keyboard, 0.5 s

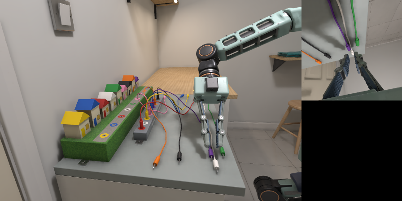R 153 254 418, -13 70 -70, 98 0 -19, 18. Base. Camera 303, -2 31 95, 100 5 0

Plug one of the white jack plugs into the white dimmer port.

> a3 f24 s32
